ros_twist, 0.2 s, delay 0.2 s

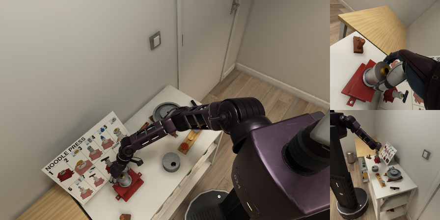R 491 -291 163, -1 -1 -100, 89 46 -2, 65, tips 12 1 105, 20 78 105, 6 78 105, -8 33 55, -18 33 49. Base. Camera 315 73 1097, -11 -59 -80, -96 27 -7

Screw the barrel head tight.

twist: {linear: {x: 0.003, y: 0.005, z: 0.003}, angular: {x: 0.01, y: -0.02, z: 0.74}}
gripper: {position: 0.053}
thumb: {thumb_x: 0.001, thumb_y: 0.015, thumb_z: 0.000}
index: {index_x: 0.000, index_y: 0.000, index_z: 0.000}
middle: {middle_x: 0.000, middle_y: 0.000, middle_z: 0.000}
ring: {ring_x: 0.000, ring_y: 0.000, ring_z: 0.000}
little: {little_x: 0.000, little_y: 0.000, little_z: 0.000}
cmd_vel: {linear: {x: 0.000, y: 0.000}, angular: {z: 0.00}}
